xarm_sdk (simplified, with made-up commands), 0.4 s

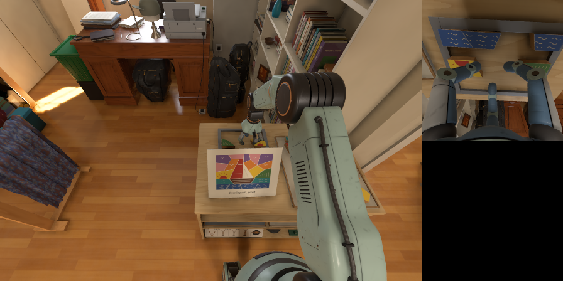R 595 15 73, 1 -1 -100, 48 88 0, 47, tips 0 -32 147, 27 16 147, -28 16 147. Base. Camera 43 209 798, 60 -1 -80, -1 -100 0
arm.set_servo_cartesian([594.7, 15.1, 73.3, -179.7, 0.7, 151.4])
arm.set_gripper_position(283)
arm.move_thumb(0.0, -32.1, 147.0)
arm.move_index(27.2, 15.5, 146.9)
arm.move_middle(-27.6, 15.6, 147.1)
base.move(0.0, 0.0, 0.0)

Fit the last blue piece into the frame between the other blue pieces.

arm.set_servo_cartesian([588.2, -45.4, 73.5, -180.2, 0.2, 111.8])
arm.set_gripper_position(281)
arm.move_thumb(0.0, -31.4, 146.9)
arm.move_index(27.5, 15.2, 146.8)
arm.move_middle(-27.0, 15.4, 147.1)
base.move(0.0, -0.2, 0.0)
